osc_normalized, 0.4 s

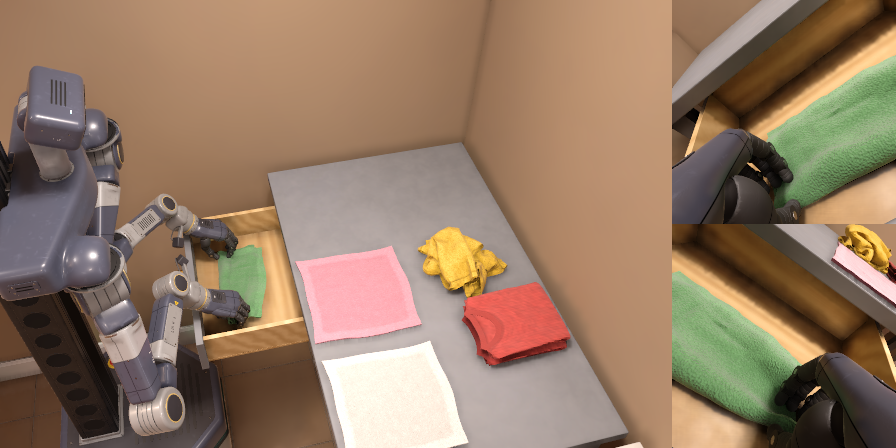R 323 -54 707, 4 10 -99, 100 -1 4, 21, tips 16 33 122, 21 67 124, 4 70 124, -13 67 122, -28 69 109. L 328 161 708, 10 -5 -99, -99 0 -10, 20, tips 16 -33 122, 21 -66 124, 4 -70 125, -13 -68 122, -28 -70 109. Base. Camera 344 -1142 2180, 17 66 -73, 97 -24 0

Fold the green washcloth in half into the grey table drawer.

[0.000, 0.000, 0.000, 0.000, 0.000, 0.000, 0.98, 0.008, 0.100, -0.032, -0.006, -0.058, -0.012, 0.000, -0.033, -0.007, 0.000, -0.008, 0.000, -0.001, -0.006, 0.000, 0.000, 0.000, 0.000, 0.000, 0.000, 0.000, 0.92, 0.005, -0.059, -0.018, 0.000, 0.043, -0.008, 0.000, 0.028, -0.004, 0.000, 0.017, 0.001, 0.001, 0.018, 0.000, 0.000, 0.000, 0.000]
